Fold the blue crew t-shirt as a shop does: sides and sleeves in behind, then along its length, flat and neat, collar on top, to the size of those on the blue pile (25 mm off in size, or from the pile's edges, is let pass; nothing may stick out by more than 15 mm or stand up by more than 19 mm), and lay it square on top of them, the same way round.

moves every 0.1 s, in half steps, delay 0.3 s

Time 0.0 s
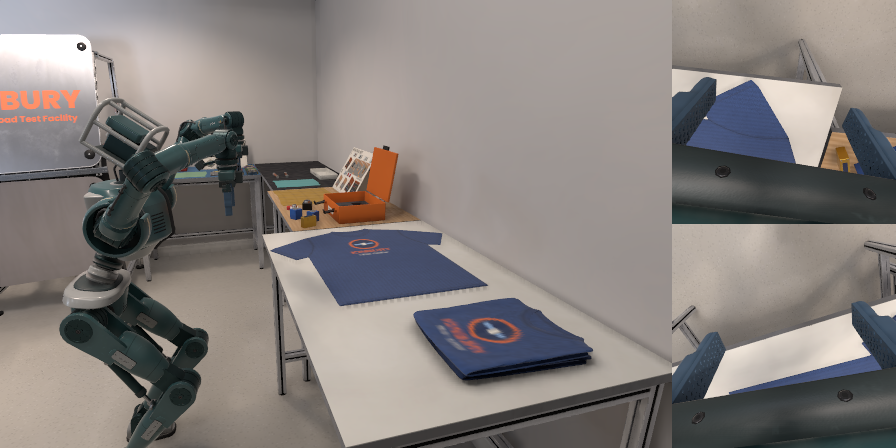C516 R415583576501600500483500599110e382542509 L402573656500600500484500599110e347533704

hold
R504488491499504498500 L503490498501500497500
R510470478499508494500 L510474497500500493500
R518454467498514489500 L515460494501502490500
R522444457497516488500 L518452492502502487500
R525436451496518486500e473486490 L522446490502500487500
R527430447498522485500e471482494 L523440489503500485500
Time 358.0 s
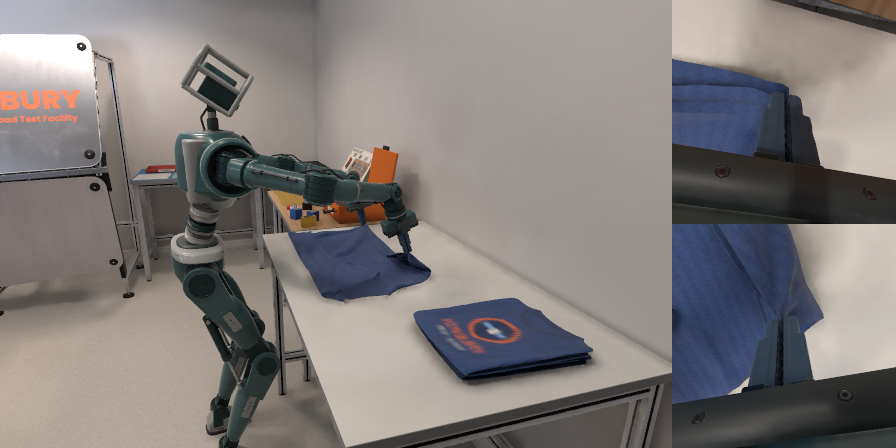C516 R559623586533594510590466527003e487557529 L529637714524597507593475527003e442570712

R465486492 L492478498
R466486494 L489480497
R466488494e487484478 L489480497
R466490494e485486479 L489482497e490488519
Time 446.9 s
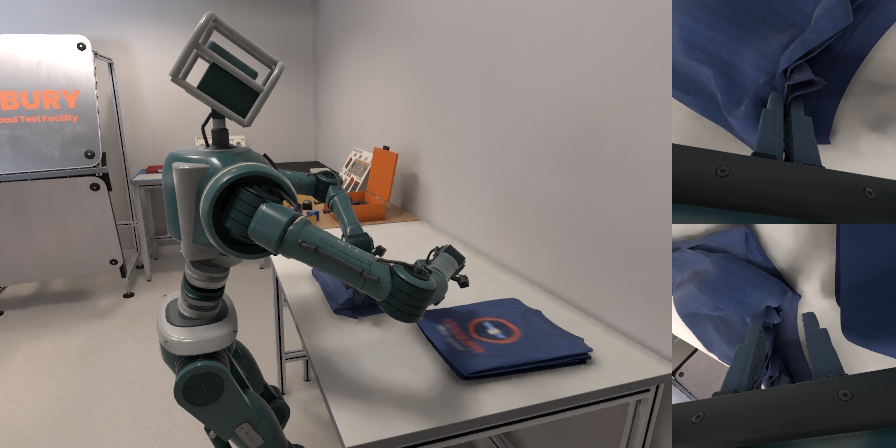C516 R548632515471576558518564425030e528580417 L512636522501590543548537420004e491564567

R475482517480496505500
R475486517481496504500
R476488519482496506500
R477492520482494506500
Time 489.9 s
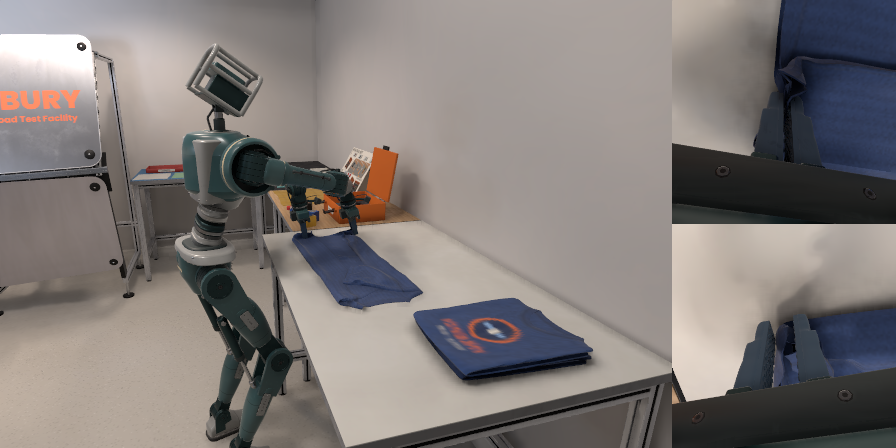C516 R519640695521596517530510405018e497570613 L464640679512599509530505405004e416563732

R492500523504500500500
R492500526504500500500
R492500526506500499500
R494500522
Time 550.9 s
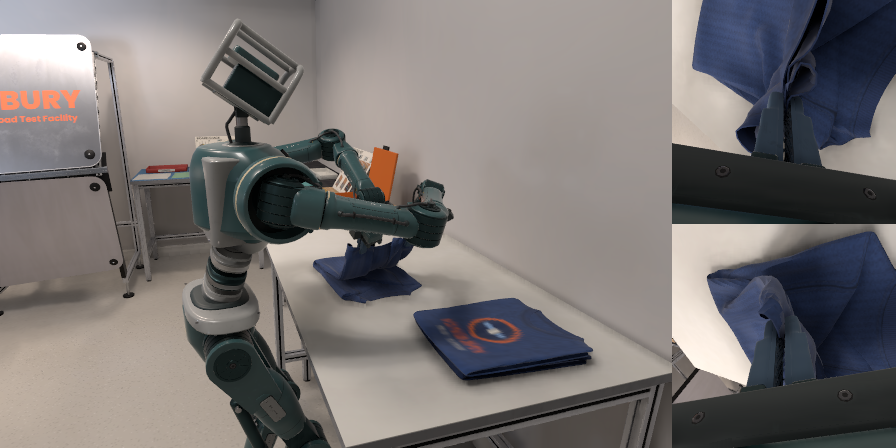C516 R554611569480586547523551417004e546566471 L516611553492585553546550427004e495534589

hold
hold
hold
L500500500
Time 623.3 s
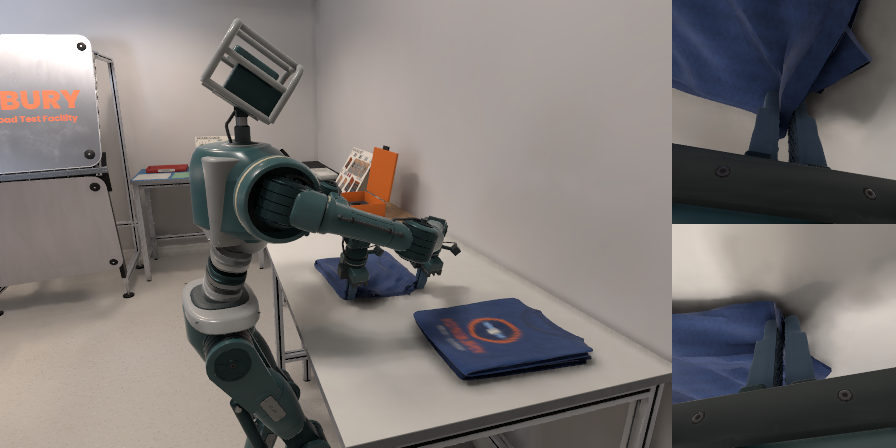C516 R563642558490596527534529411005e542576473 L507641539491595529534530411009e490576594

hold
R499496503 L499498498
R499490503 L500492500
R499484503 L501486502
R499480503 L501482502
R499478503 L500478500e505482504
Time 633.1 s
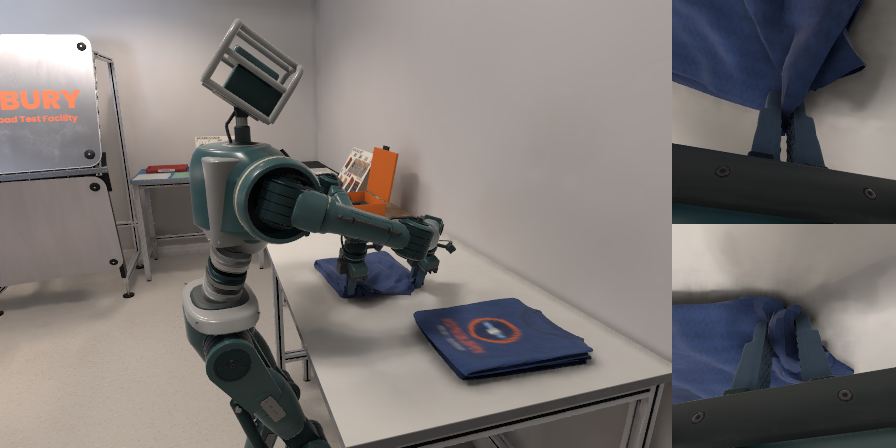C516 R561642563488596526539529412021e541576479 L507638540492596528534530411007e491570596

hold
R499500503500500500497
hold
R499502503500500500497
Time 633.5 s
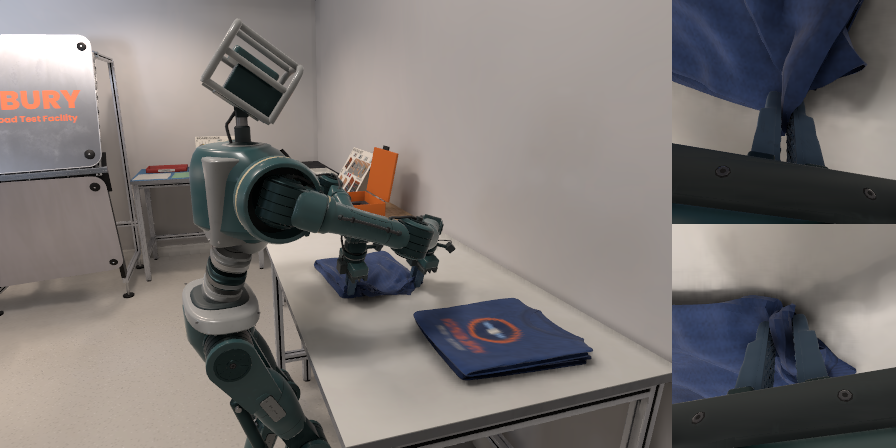C516 R561642563488596526538529412017e541576480 L507638540492596528534530411007e491570596

R498502504
R498502504500500500497
hold
R500502500500500500497
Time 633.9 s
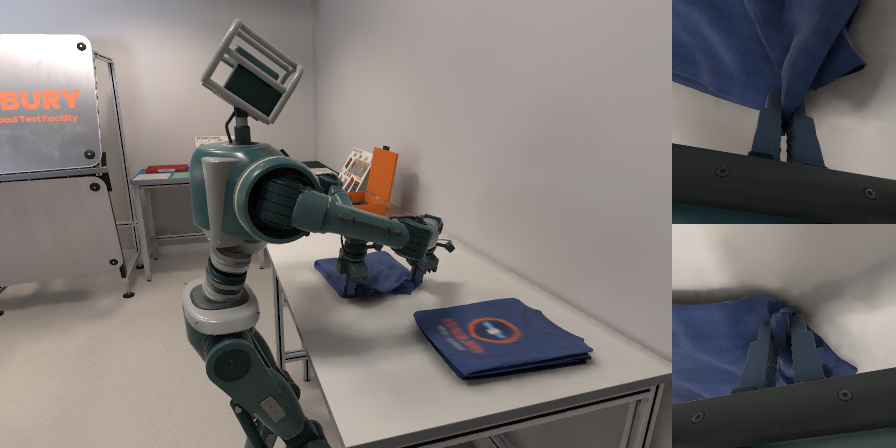C516 R561642564488596526538529412013e541576480 L507638540492596528534530411007e491570596

hold
hold
hold
hold
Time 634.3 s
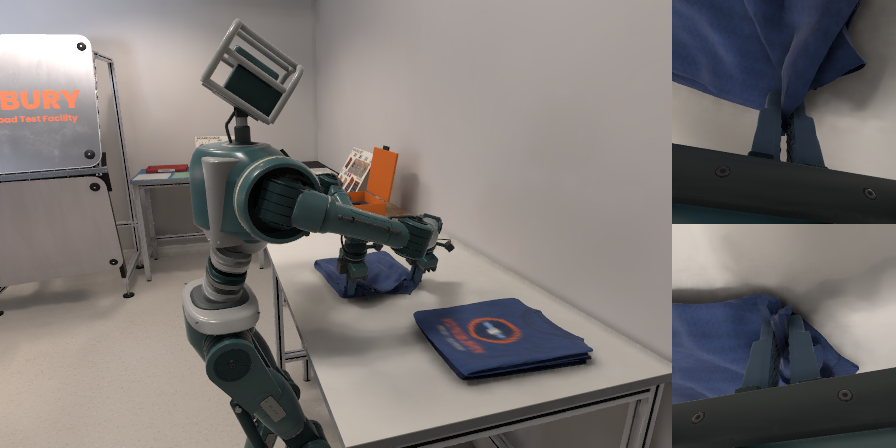C516 R560641564488596527539529412010e541576480 L507638540492596528534530411007e491570596

hold
R500504500499500498495
R500504500499500498495
R501504497
R502506496498500501500
R501504497
hold
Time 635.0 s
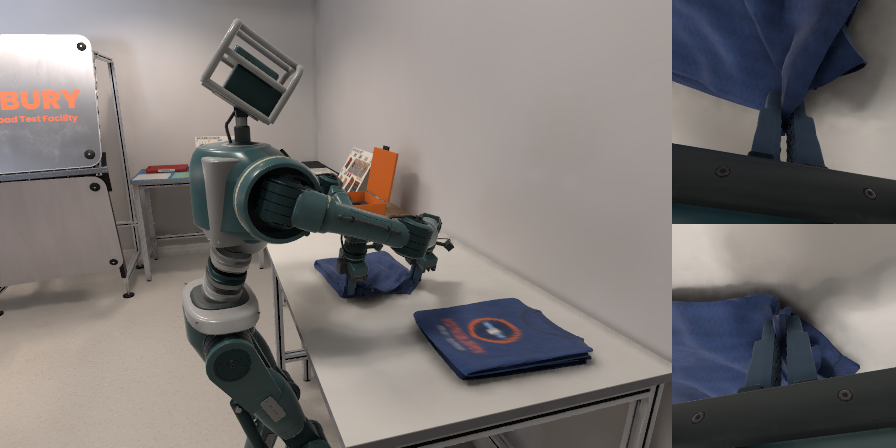C516 R560641565489596527539529413007e541576480 L507638540492596528534530411007e491570596

R501502497
R502498499 L501498502
R502494499 L501494502
R500490500 L500492500
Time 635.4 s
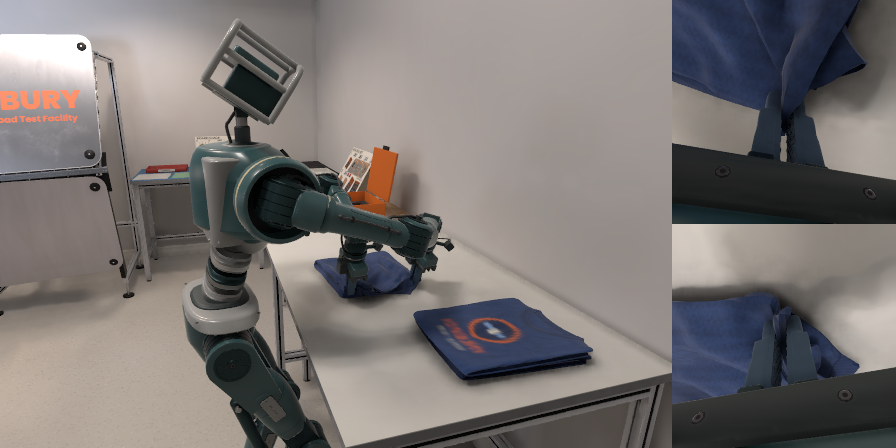C516 R560641565488596526539529412007e541576480 L507638540492596528534530411007e491571596

R500484500 L498490501
R500478500 L498486501
R501476502 L499484503
R499474503 L499484503
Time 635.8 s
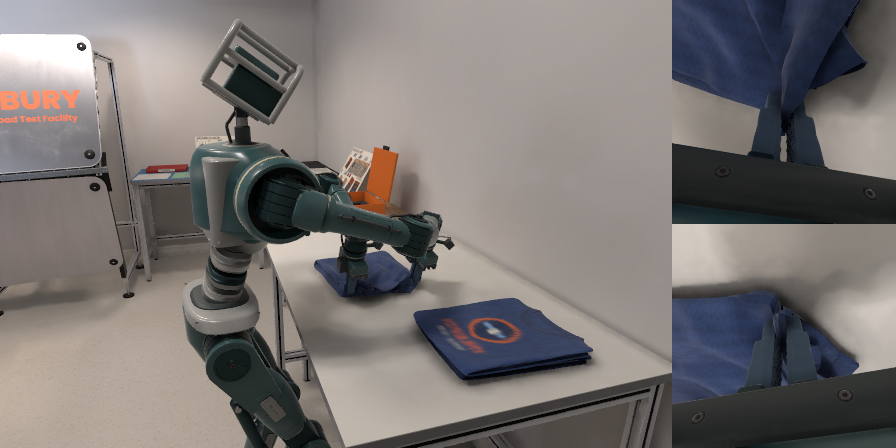C516 R560639564488596526539529412006e541574480 L507636541492596528534529411007e491570596

R499472503 L501484502
R501474502 L500482500
R500484500 L500488500
R500494500
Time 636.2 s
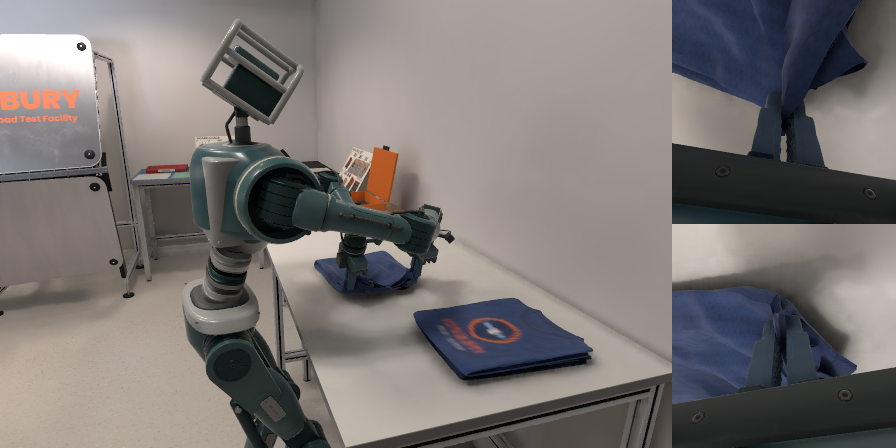C516 R560633565488596526539529412006e542572479 L507633541492596528534529411007e491568597

hold
hold
hold
hold
hold
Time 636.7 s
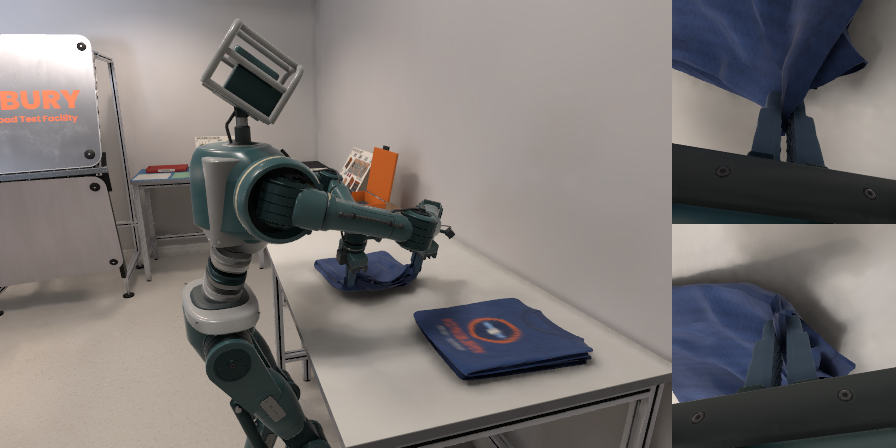C516 R560631565488596526539529412006e542571479 L507631541492596528534530411007e491567597

hold
R499486503 L499488503500498500500
R499474505 L498474504500496500500e503476505
R497468506501500502500 L499468505500496500500e506458506
R496470505 L498468504e504462507
R499468505 L498468504498498501500e501472506
R499468505 L498468504498496501500
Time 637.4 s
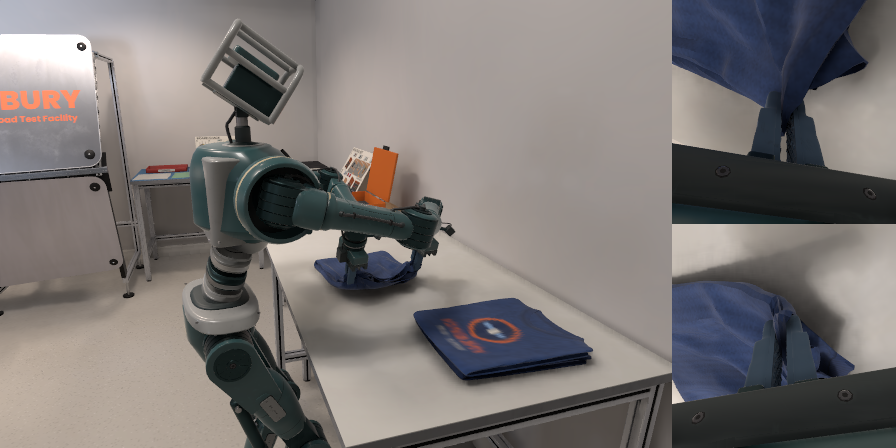C516 R560627566488596526539529412006e543569480 L507628542491596528536529411007e492562598

R497468506499498503500 L497468506e500470504
R497468506 L499468505e503458501
R497468506e502480503 L498468504501498502500e501462502
R498468504 L498466504
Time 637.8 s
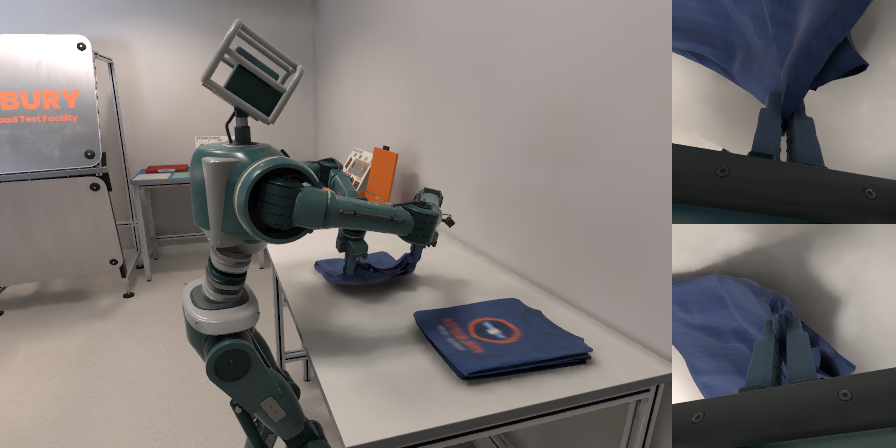C516 R559621567487596526538529412006e543566481 L506621543490596527537529412007e492556600

R499466505 L498466504500498500500
R498468504 L496468505
R498466504 L497466506e495468507
R498466504 L499466505e497454499
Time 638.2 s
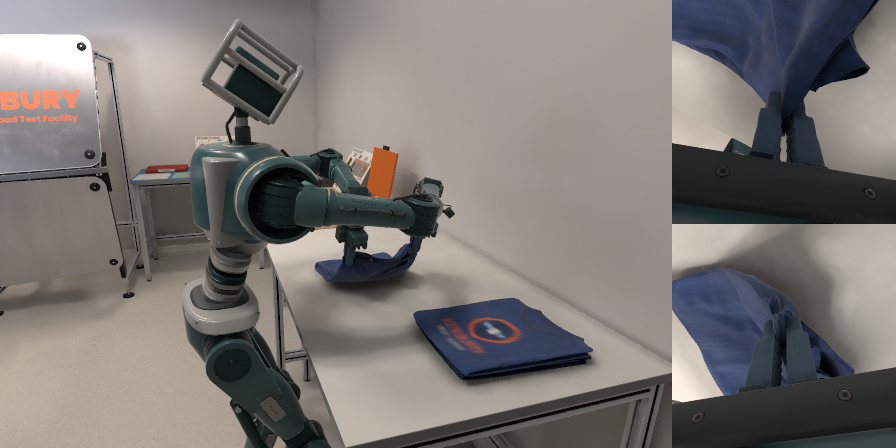C516 R559614568486596526539529413006e544562482 L506614544490595528538530412007e492550600

R499466505 L498466504e495458503
R499464505 L498464504e494472506
R498466504 L497464506
R499462505497500499500 L497464506499500498500
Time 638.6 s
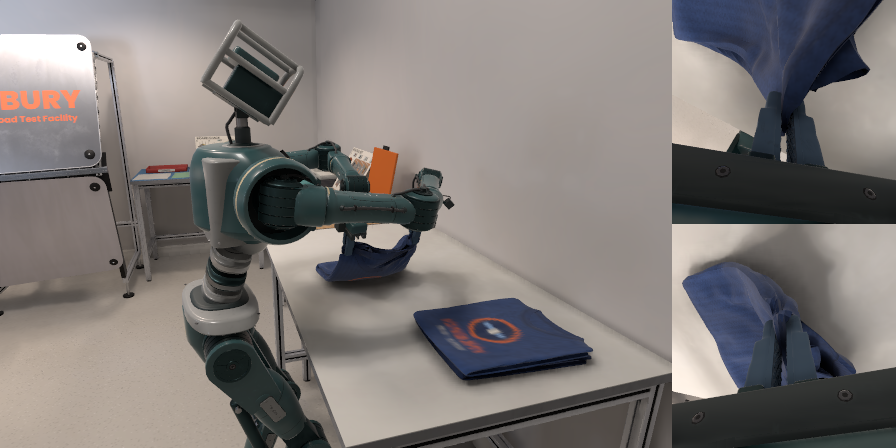C516 R558607569486596526539529413006e544559482 L505607545490595528538530413007e491544601

R496464505 L497464506496500498500e487464510
R496462505497502499500 L497462506e484452509
R498462504497502499500 L497462506497500499500e486464508
R498464504497500499500 L496462505497500499500e487476510
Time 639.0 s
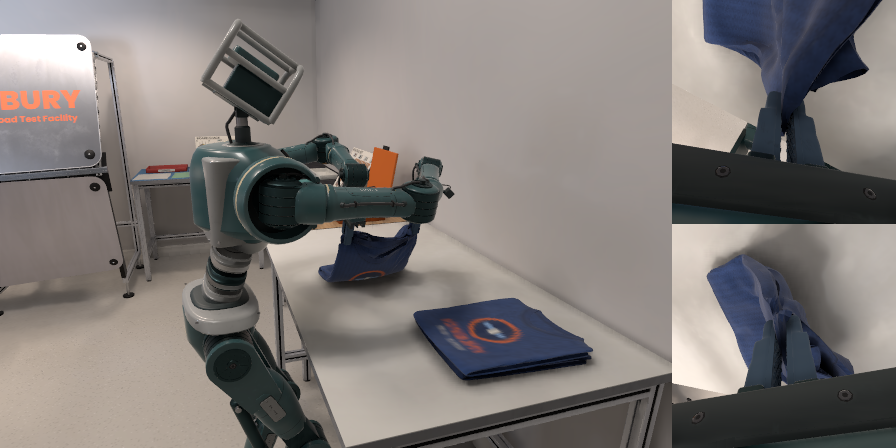C516 R558599570486596525538529412006e544555484 L504600546490596527538529412007e489539603

R499464505496500498500 L496462505496500498500
R499464505495500499500 L498464504
R498462504 L499464505497500499500
R497464502497500499500 L498464504496502498500
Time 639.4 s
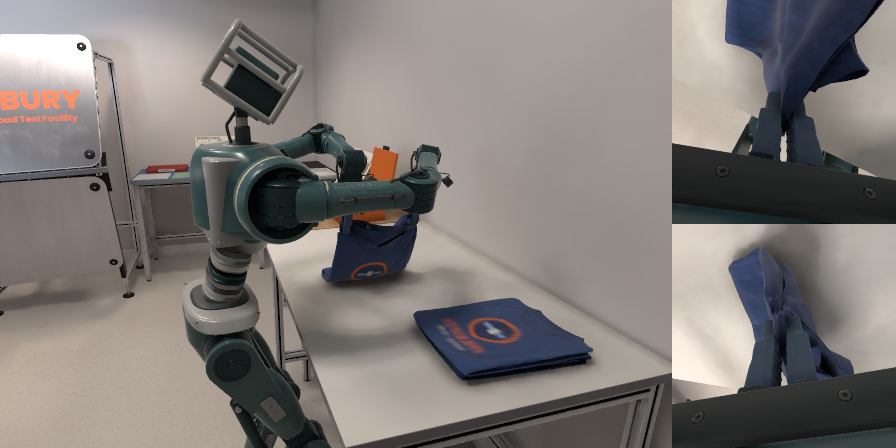C516 R557591571487596524538527411006e543550486 L503591547491596525539527412007e486531605

R498464501496502498500 L498466504496502498500
R500466500495502499500 L499466503e484468505
R500466500 L498466501497500499500e480458502
R500468500497502499500 L500466500496502498500e481466504
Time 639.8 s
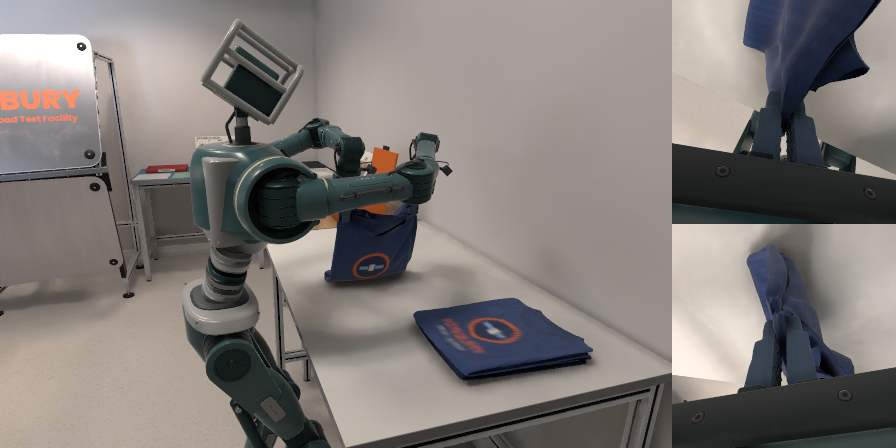C516 R556583572488597521538524411006e542545489 L503584548493597523538524411007e484527607

R502468499496502498500 L500468500496502498500
R501470497496502498500 L500468500497502499500
R502470496497502499500 L500470500497502499500
R501470495496504500500 L500470500496504498500
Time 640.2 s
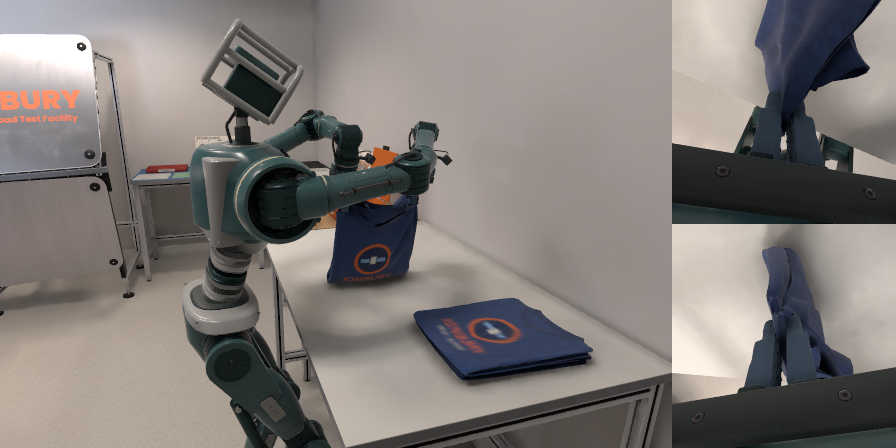C516 R556576572489598518537521409006e541540492 L503576549495598521538521410007e480520608

R501468495495504499500 L499470503496504498500
R503470494496504498500 L499470503496504498500
R504472491497504499500 L500470500496504500500
R504472491496504500500 L500470500496504500500e485478502
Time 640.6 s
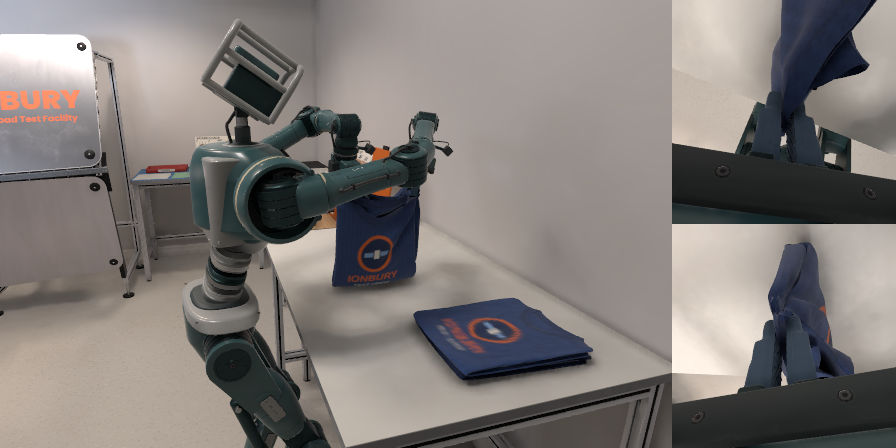C516 R557568571490598515535518408006e539535494 L503569549497598518535518408007e477517609

R502472492495504499500 L500472500496504498500e479470500
R501470490496504498500 L498472501496504498500e481474499
R505472488496506498500 L500472500496506498500e487484501
R506474490497506499500 L502474499496506498500
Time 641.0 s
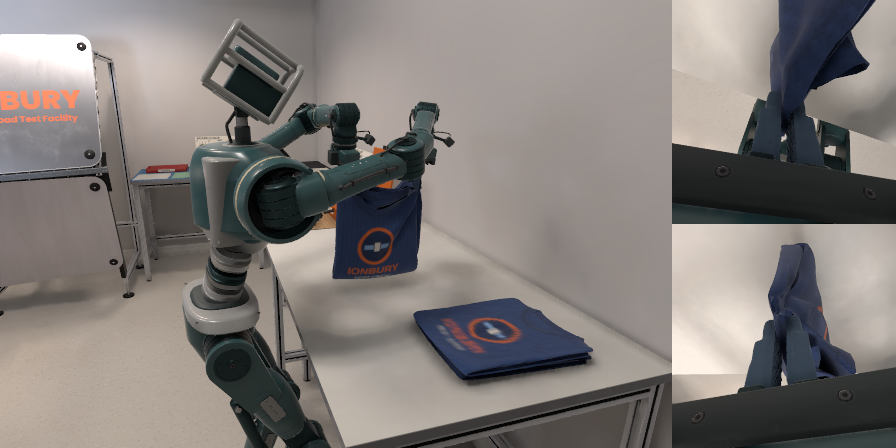C516 R557563569491599513532515407006e538532494 L503563549498599515533515407007e475514610

R503486494 L500484500
hold
hold
hold
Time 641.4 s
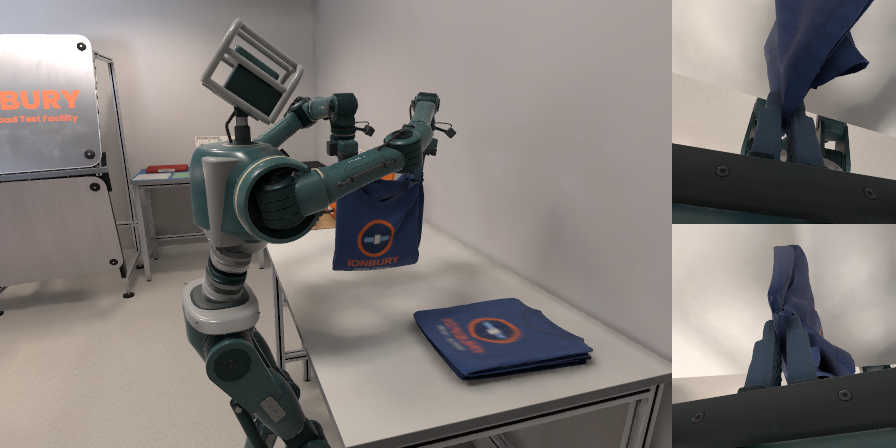C516 R558557567493599511529513405006e536528495 L502557549500599513530512405007e472510610

hold
hold
hold
hold
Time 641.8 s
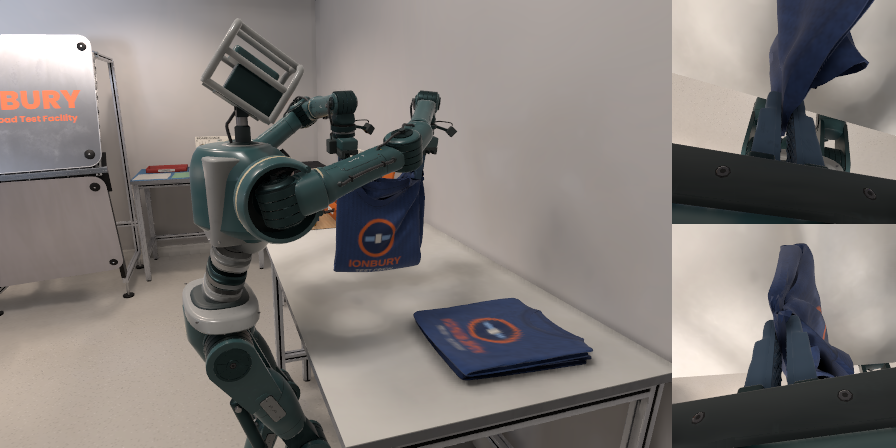C516 R558557567493599511529513405006e536528495 L502557549501599513529512405007e472510611

hold
hold
hold
hold
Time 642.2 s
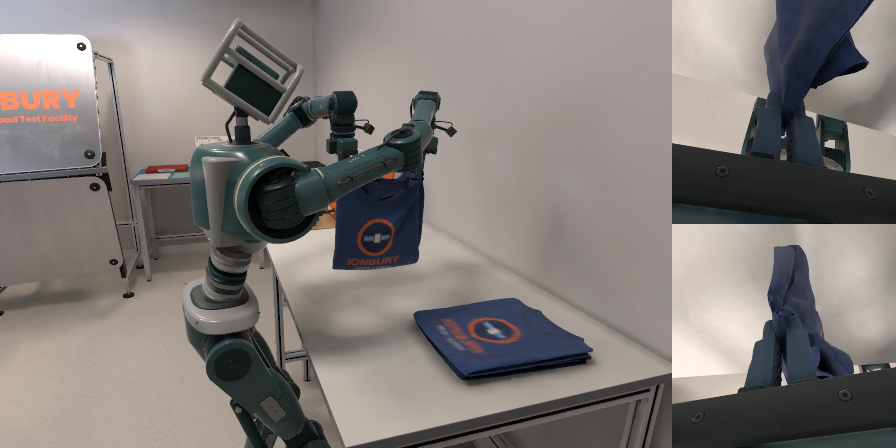C516 R558557567493599511529513405006e536528495 L502557549500599513529512405007e472510610

hold
hold
hold
R502494492498506501500 L500494504500506500500
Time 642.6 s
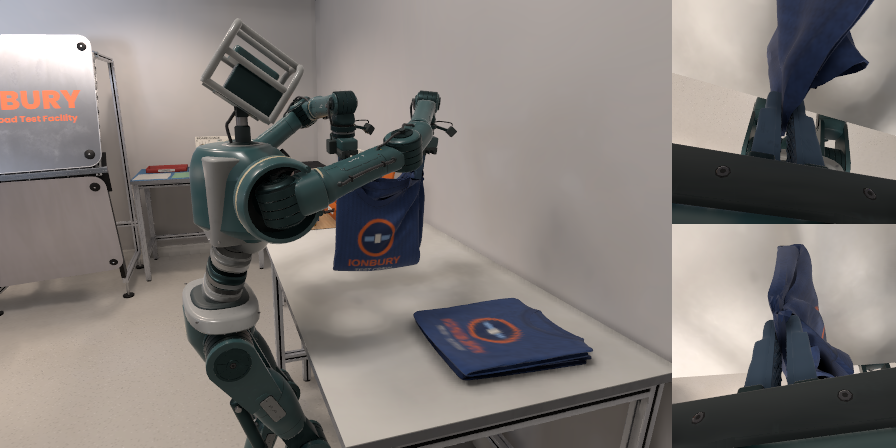C516 R558557567493599511529513405006e536528495 L502557549500599513529512405007e472510610

R504490484497512499500 L499490510500512500500
R505488481499514498500 L500488512500514500500e489496509
R505488481500514500500 L500490512500514500500e485490506
R505488481500516500500 L500488512500514500500e482488506
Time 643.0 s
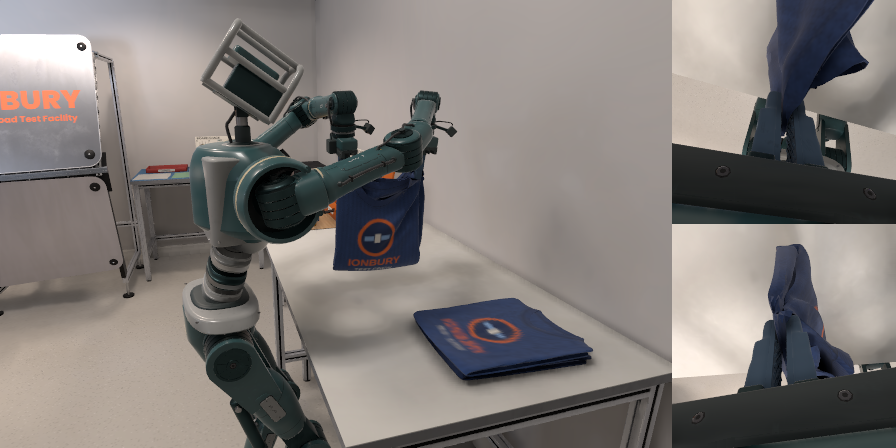C516 R558556566492599511527512405006e536528494 L502556550501599513528512405007e472510611

R505490481500516500500 L500488512500514500500e485490506
R504490479500514500500 L502490511500514500500e490496506
R504490479500514500500 L504490511500516500500
R505492481498514501500e501486478 L504490511500516500500
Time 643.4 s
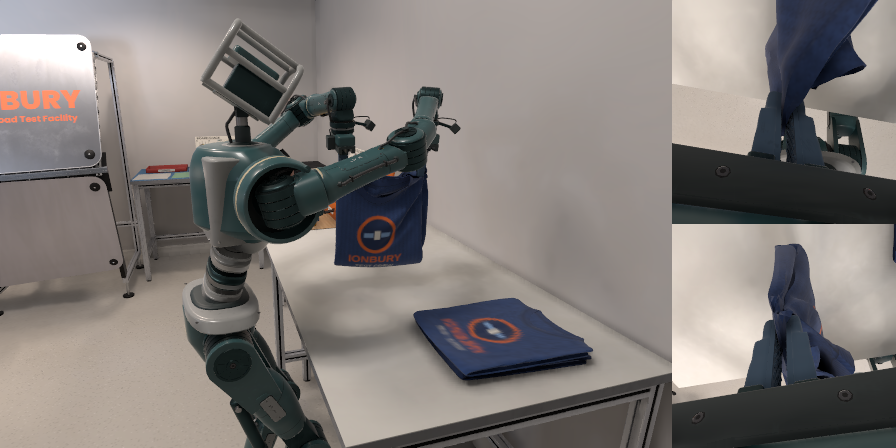C516 R560554562494599511517512402006e538527490 L502554552502599513517512402007e469509612

R505492481498516501500e501482478 L504490511500514500500
R507490480500516500500 L505492509500514500500
R507492480500516500500 L505492509500516500500e489494504
R505492481500514500500 L505494509500516500500e486490504
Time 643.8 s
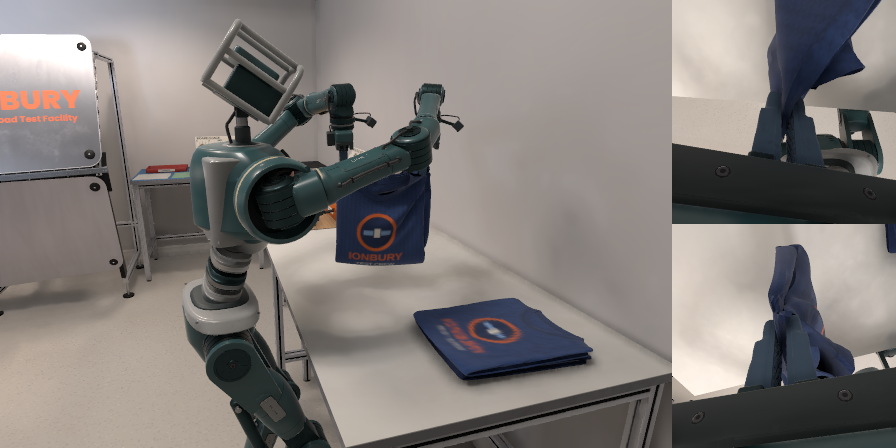C516 R561552558495599512506512401006e540525485 L503552555503599512506512401007e467509614

R504492479500514500500 L505494509500516500500e488490503
R504494479500516500500 L507494508500516500500
R506496478500516500500 L508494507500516500500
R506496478500516500500 L508494507500516500500
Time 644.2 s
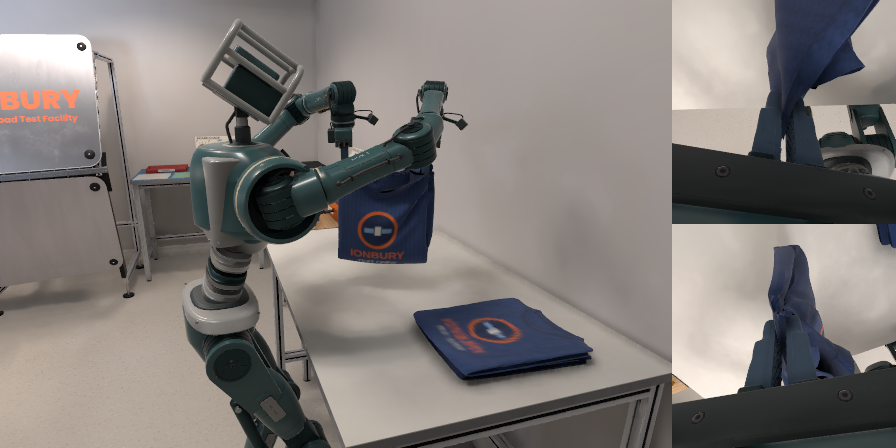C516 R562550553497599512493512401006e541524480 L504550557505599512493512401007e465508615

R506494478500516500500 L508494507500516500500
R504494479500516500500 L509496508500516500500
R503496477498518501500 L512496509500516500500
R504496475498518501500 L512496509500516500500e497500502
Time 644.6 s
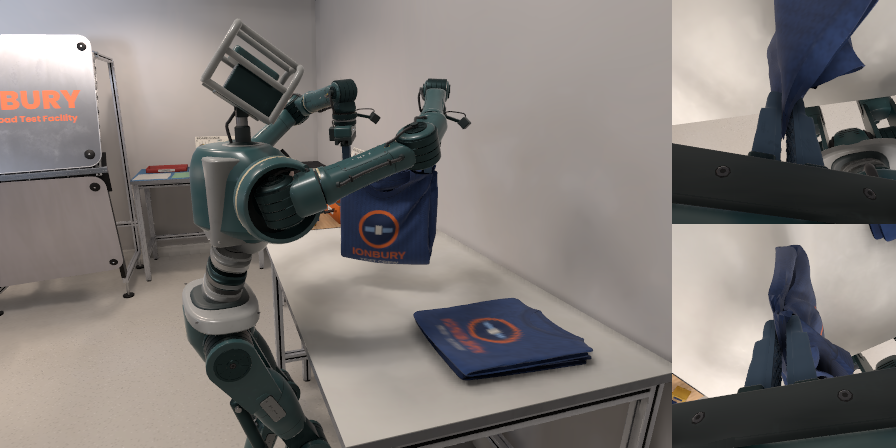C516 R563549549498599513483512402006e542524476 L506549558506599511483512402007e465508615

R504496475500516500500e499488470 L514496508500516500500e494494501
R501496474500516500500e498484469 L514496508502518499500e493494500
R501496474500518500500e497486471 L516496507501518497500e496496500
R502498476500518500500 L517496509499518498500e498500501
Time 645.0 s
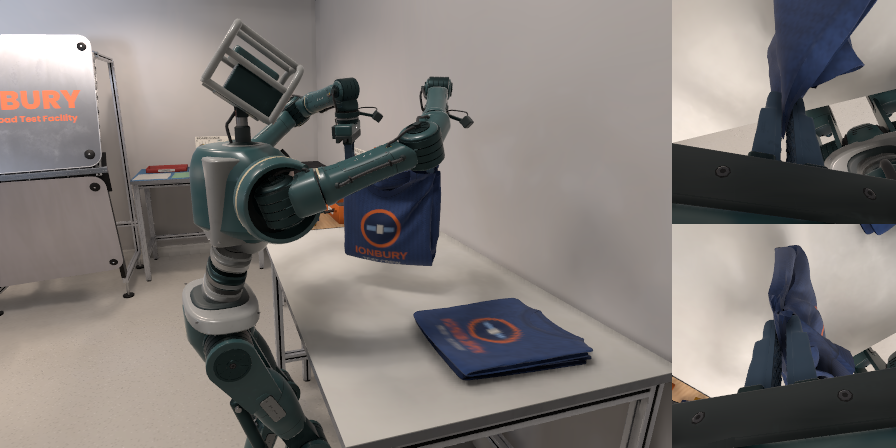C516 R564548544500599512471512405006e542523471 L508548560507599510471512405007e465509616

R502496476500518500500 L517496509500518500500
R502496476498518501500 L517498509500516500500
R500498477498516501500 L517498506500516500500
R499498478500516500500 L517498506500516500500
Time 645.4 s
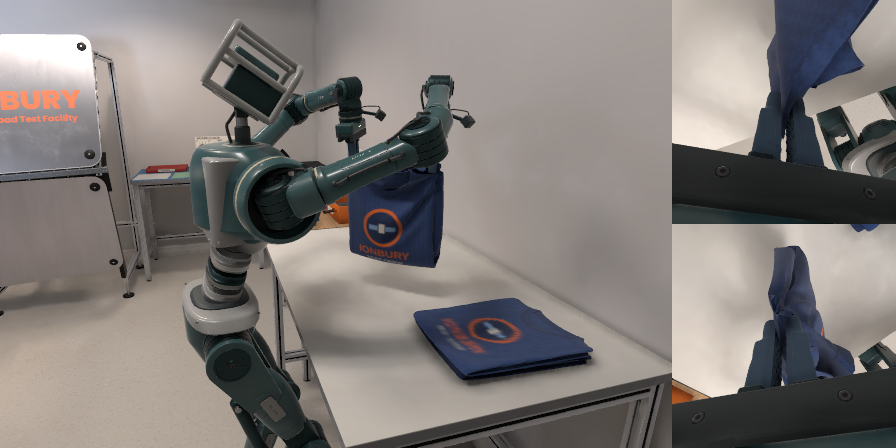C516 R565547538502599513459512410006e542520464 L512547562509599509459512410007e464508616

R499498478500516500500 L517498506500516500500
R499498478500516500500 L517498506500516500500
R500500479500516500500 L516500507500516500500
R501498481500516500500 L515500505500516500500
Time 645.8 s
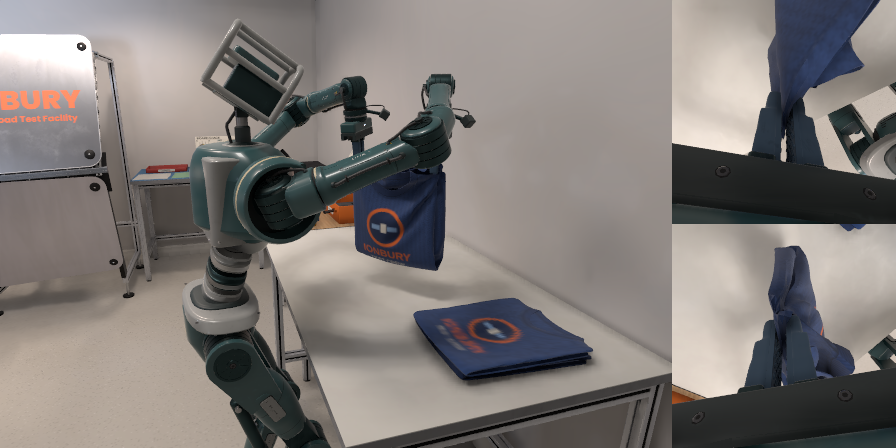C516 R565547533503599512448512416006e542520460 L515547563510599508448512415007e465510616

R499498482500514500500 L516498504500516500500
R497500483501514502500 L515498503502516499500
R497500483501516502500 L514500504502514499500
R497500483500516500500 L514500504500514500500
